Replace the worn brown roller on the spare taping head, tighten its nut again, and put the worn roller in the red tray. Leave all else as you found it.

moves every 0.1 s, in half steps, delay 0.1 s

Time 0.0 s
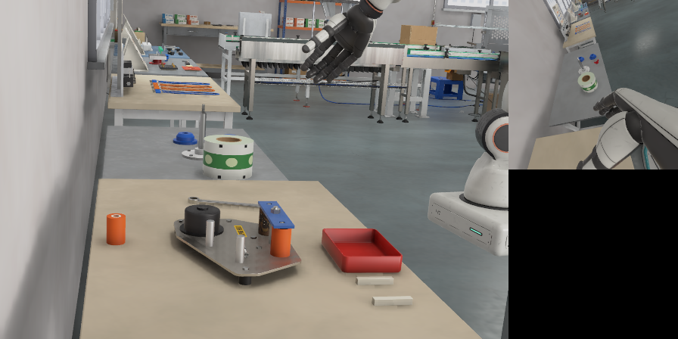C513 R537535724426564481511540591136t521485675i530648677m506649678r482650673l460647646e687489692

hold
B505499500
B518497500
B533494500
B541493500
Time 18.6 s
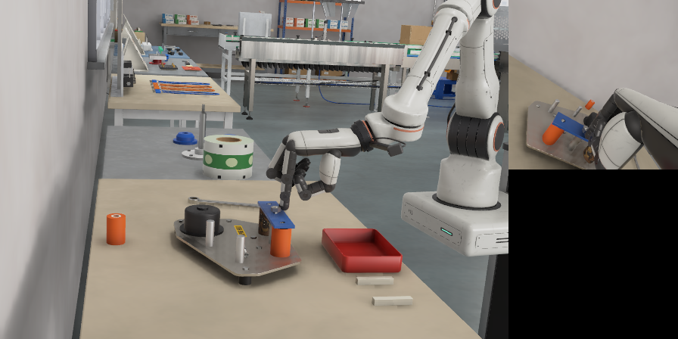C513 R519597595458591499409458497000t530562614i526561675m509562605r486557594l468555585e624490668

R484498502i498511504
R484498499i498511504
R484498496i498513504
R486498495i498509503
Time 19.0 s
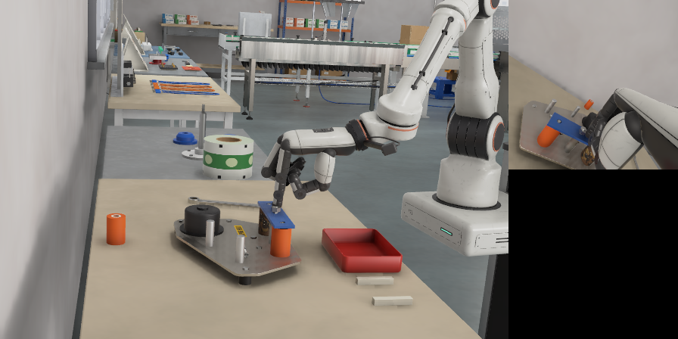C513 R516597596458591499409458498000t530563614i524568677m509562605r486557594l468555585e624490668

R491498494i499507502
R494498494i501494499
R496498493i501491498
R500498492
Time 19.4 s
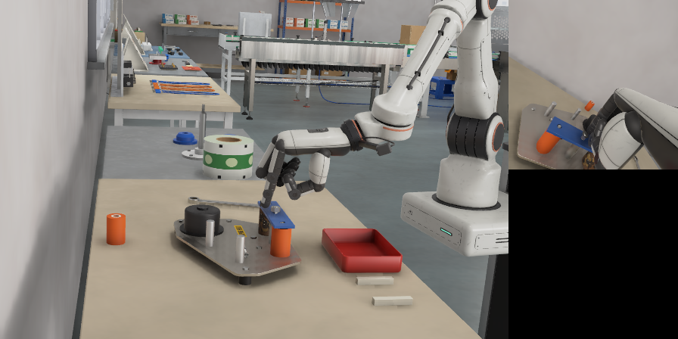C513 R513597594458591499409458498000t530563614i523577679m509562605r486557594l468555585e622491666

R503498491i501496499
R504498490i501496499
R507498490
R508498491i501494498
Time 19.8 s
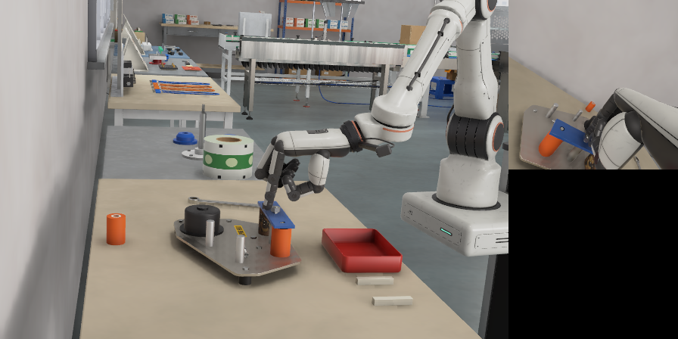C513 R513597592458591499409458498000t530563614i524572678m509562605r486557594l468555585e621492665

R510498493i501493498
R511498494
R513498496i501492497
R516500498i501491497
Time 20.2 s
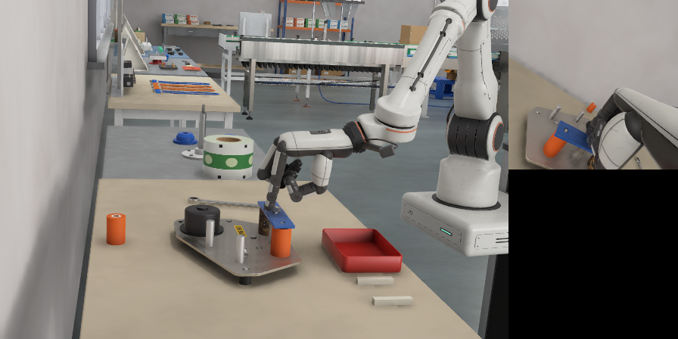C513 R514597590457590499410457498000t530563614i524572678m509562605r486557594l468555585e622492664

R516502501i501491497
R516502504i500495498
R513502507i500497499
R513502510
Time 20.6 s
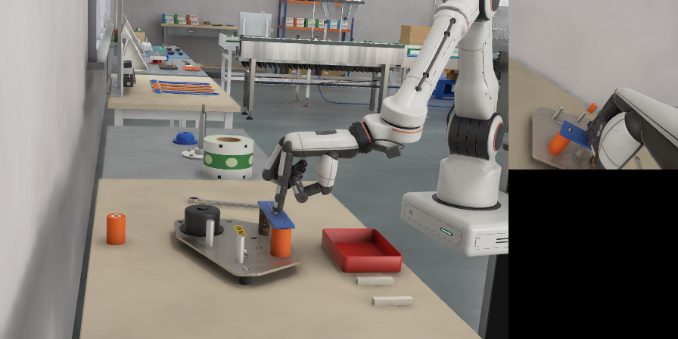C513 R517596588457590499410457497000t530563614i525566676m509562605r486557594l468555585e623492664

R513502513
R510500515i500499500
R507498515i500501500
R504498515
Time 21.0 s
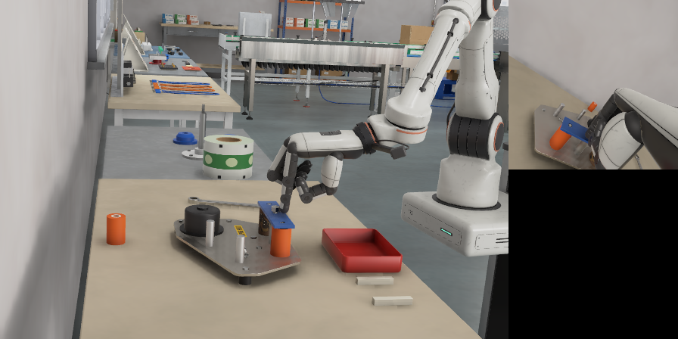C513 R519597590457590499410457497000t530562614i525563675m509562605r486557594l468555585e624491665

R503498514i500501500
R500498514
R499498513
R496498513
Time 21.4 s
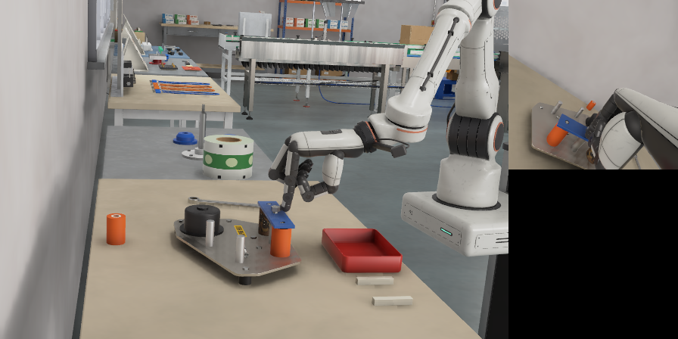C513 R520597592458591499409458498000t529562614i525563675m509562605r486557594l468555585e625490666

R493498513i498506502
R490498513
R489500511
R487500510i499505502
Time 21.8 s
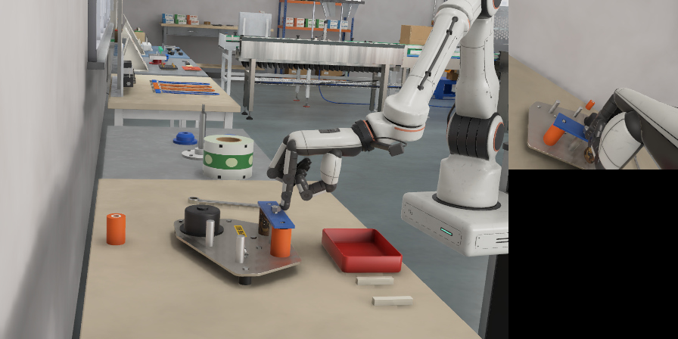C513 R519597594458591499409458497000t529561614i525562675m509562605r486557594l468555585e625490668

R485500507i498506502
R485500504i498508502
Ri498511503
Ri497514505
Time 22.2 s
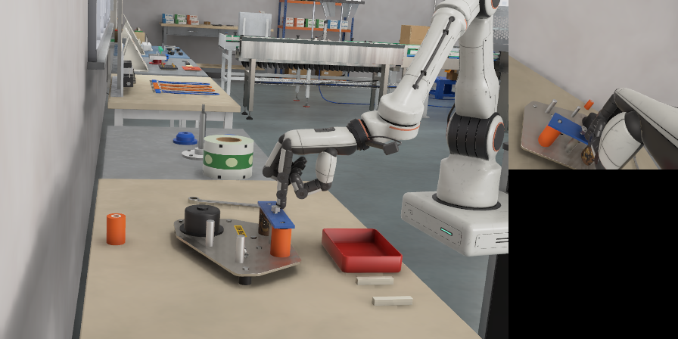C513 R517597596458591499409458497000t530562614i526560674m509562605r486557594l468555585e624490668

Ri497514505
Ri497513505
Ri499504501
R497500500i499502500
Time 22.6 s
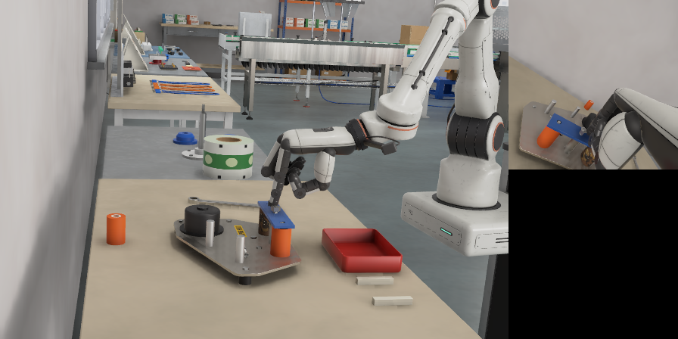C513 R516597596458591499409458498000t530563614i524572678m509562605r486557594l468555585e624490668

R494498500i500496499
R490498499i500494498
R490498496i500497499
R491498494i500497499
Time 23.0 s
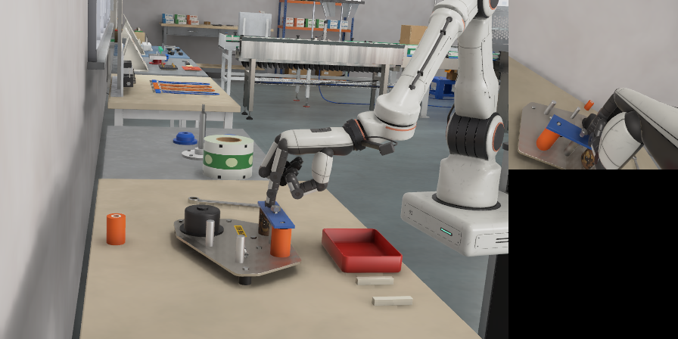C513 R515597596458591499409458498000t530563614i523574679m509562605r486557594l468555585e623490667

R496498493
R498498493i500497499
R500498492
R501498490i500497499
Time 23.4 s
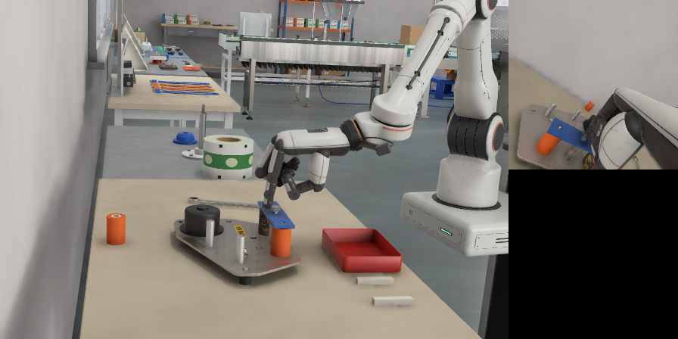C513 R513597594458591499409458498000t530563614i524572678m509562605r486557594l468555585e622491666

R504498490i500496499
R507498490
R508498491i501493498
R510498493i501493498
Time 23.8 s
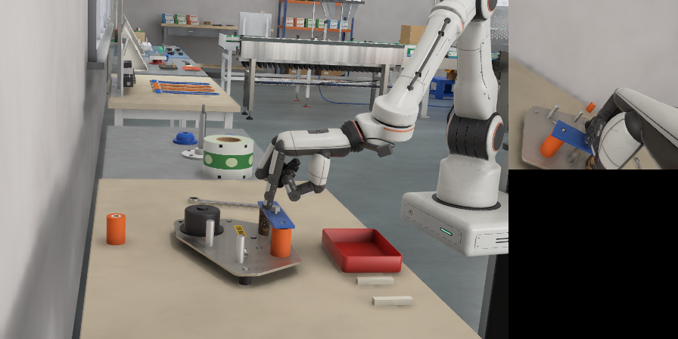C513 R513597591458591499409458498000t530563614i524573678m509562605r486557594l468555585e621492664

R511500494i501492497
R514500497i501492497
R514500500i501492497
R516502504i501494498
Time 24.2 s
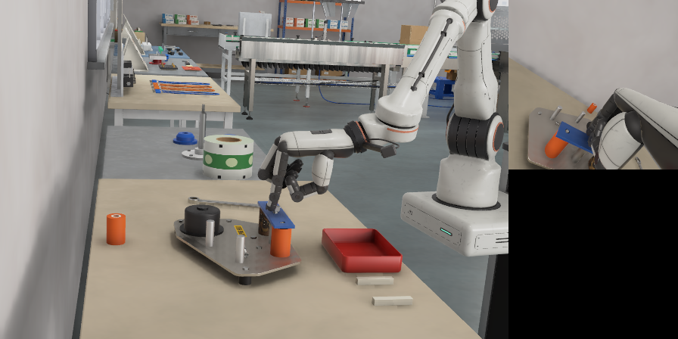C513 R514596589457590499410457498000t530563614i524571678m509562605r486557594l468555585e622492664

R514502505
R513500507
R513502510
R513502513
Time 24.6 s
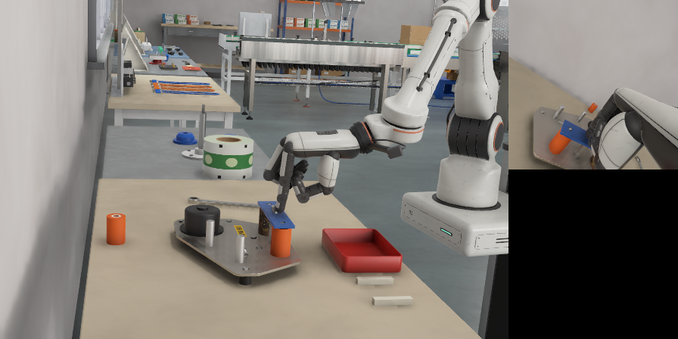C513 R517596588457590499410457497000t530562614i525564676m509562605r486557594l468555585e623492664

R510500515
R507498515
R504498513i500501501
R502498513i500502501
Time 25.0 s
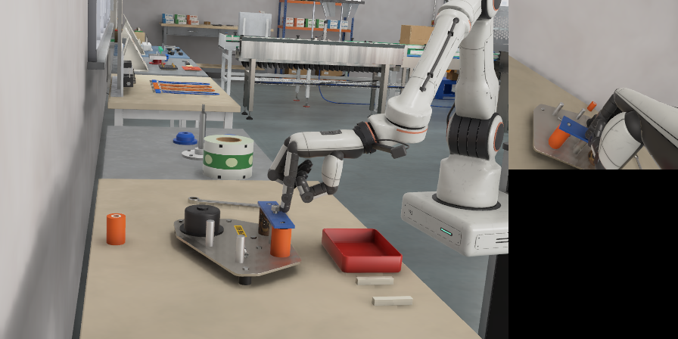C513 R519597591458591499410457498000t530562614i525563675m509562605r486557594l468555585e624491665

R500498514i499504501
R497498514
R493498513i499505502
R493498513
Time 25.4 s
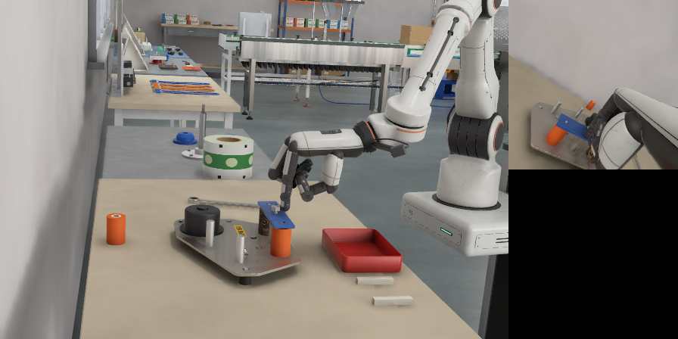C513 R520597593458591499409458498000t530563614i525564675m509562605r486557594l468555585e625490667

R492498514i499507503
R487500513i498509503
R486500512i498509503
R485500507
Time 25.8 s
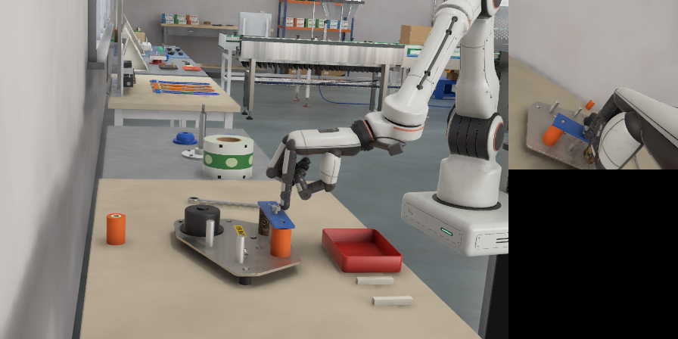C513 R518597595458591499409458497000t530562614i526560674m509562605r486557594l468555585e625490668

R483500503
R484498499i498509503
R484498496i498510503
R486498495i498511503
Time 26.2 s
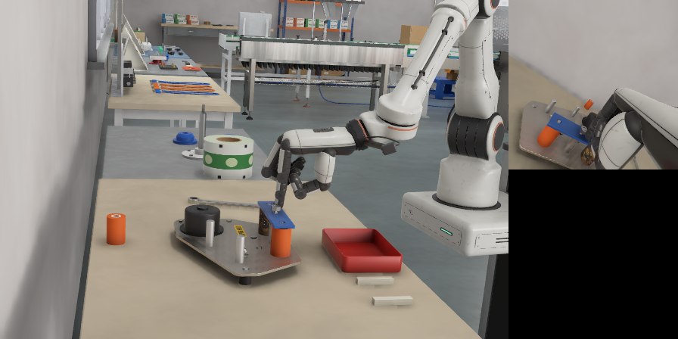C513 R516597596458591499409458498000t530562614i525563675m509562605r486557594l468555585e624490668

R490498490i498508502
R494498492i499507502
R497498492
R500498492i499502501
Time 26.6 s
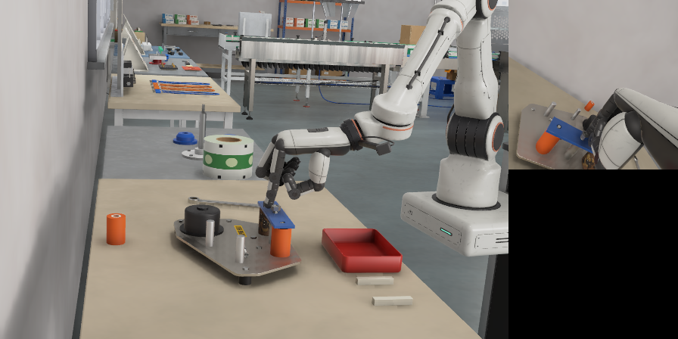C513 R513597594458591499409458498000t530563614i524572678m509562605r486557594l468555585e622491666

R501498490i501496499
R501498490i501494498
R504498493i501493498
R508498494i500497499
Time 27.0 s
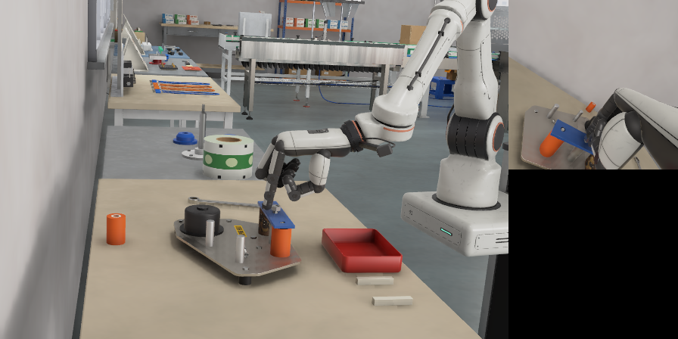C513 R513597592458591499409458498000t530563614i524572678m509562605r486557594l468555585e621492665

R510498496
R510498496i501494498
R508500497i501492498
hold
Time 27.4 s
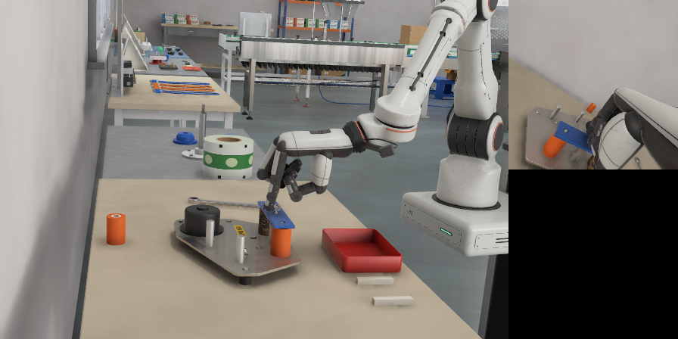C513 R514597590457591499410457498000t530563614i524573678m509562605r486557594l468555585e622492664

Ri501492497
Ri501493498
R503496506i501493498
R500482503i501492498
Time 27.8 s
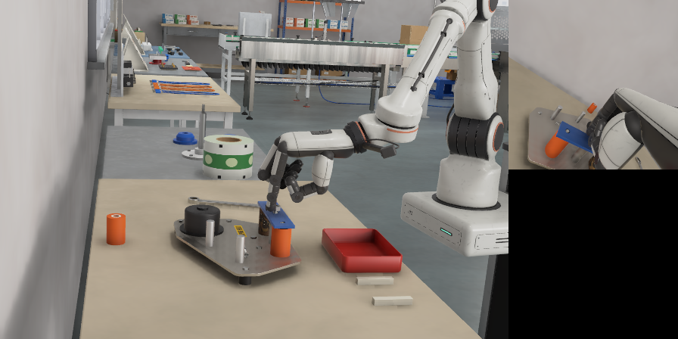C513 R514597589457590499410457498000t530563614i524571678m509562605r486557594l468555585e622492664

R496470499500502497500i502491497
R496470504498508484500i501494498
R496476510497514469500i500502501
R495482514498516462500i499504501
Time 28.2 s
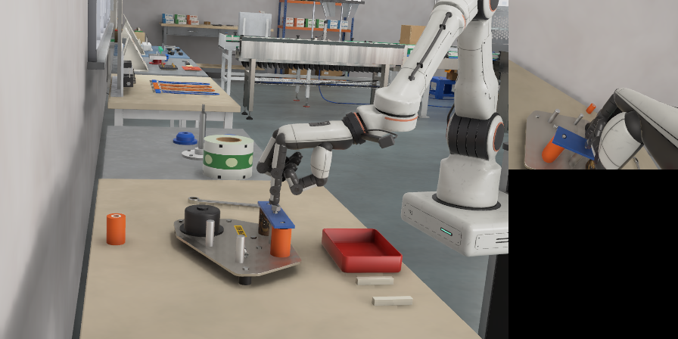C513 R514593589459591499409459499000t530563614i525563675m509562605r486557594l468555585e622491665

R496488516498516459500i499504501
R499492513498514465500
R500494508498510476500i500502501
R500496506498506487500
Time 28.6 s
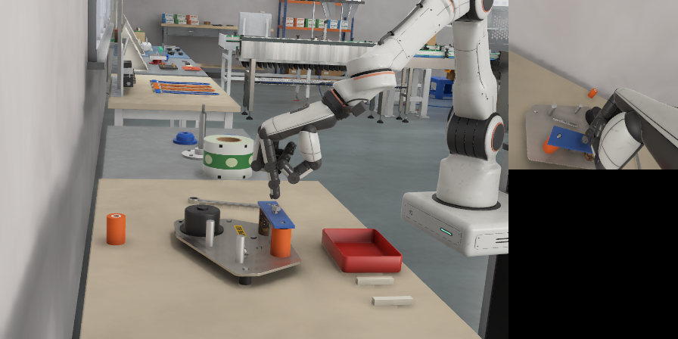C513 R514590592489599501401489512000t530562614i525565676m509562605r486557594l468555585e619492665

hold
Ri499502501
hold
hold
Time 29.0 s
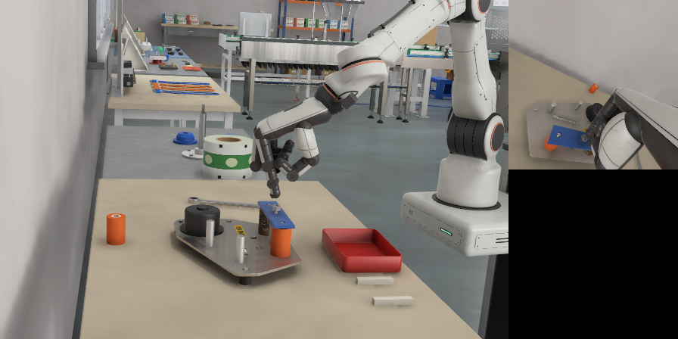C513 R515590592495600500401495515000t530562614i525567677m509562605r486557594l468555585e617493664

Rt500501505i499507502
Rt499497528i497529506
Rt495470556i496557505
Rt492430554i498567498l501500500
